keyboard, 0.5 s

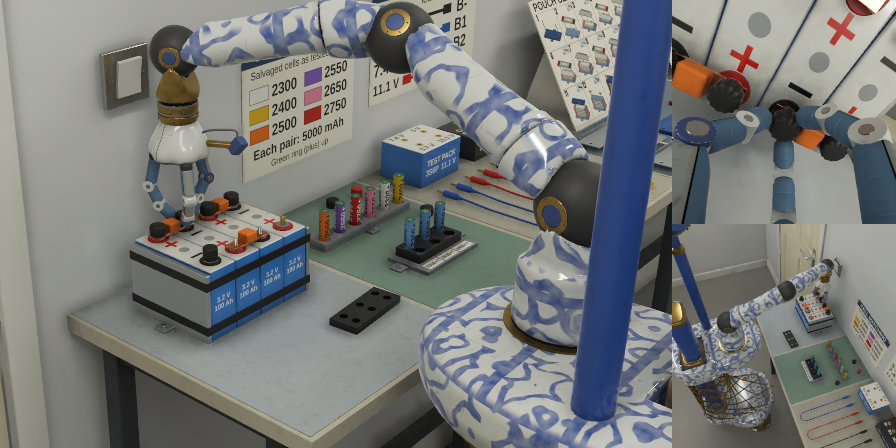R -219 711 1548, 0 100 0, -64 0 -77, 23, tips 0 -20 146, 18 10 146, -16 9 146. Base. Camera 853, 1 43 91, 100 -2 0

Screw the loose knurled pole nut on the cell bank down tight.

> d1 r16 q15 x15 thumb 0 8 1 index -6 -3 0 middle 4 -2 1
